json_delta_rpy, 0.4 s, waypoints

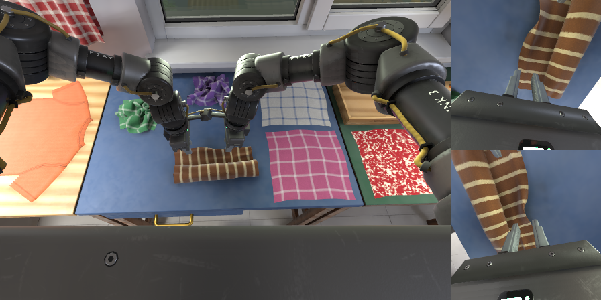R 479 -10 833, -1 16 -99, 100 7 0, 27. L 471 123 829, 1 -10 -99, -100 -7 0, 24. Base. Head 0 62. Camera 114 0 1475, 47 0 -88, 0 -100 0

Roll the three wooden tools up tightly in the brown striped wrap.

{"right": {"position": {"x": -6.8, "y": 12.7, "z": -25.5}, "rotation": {"roll": -3.0, "pitch": -0.5, "yaw": 0.1}}, "left": {"position": {"x": 1.0, "y": 4.4, "z": -29.0}, "rotation": {"roll": 5.5, "pitch": 0.6, "yaw": 0.1}, "grip": 0.19}, "head": {"pan": -0.2, "tilt": 0.0}}
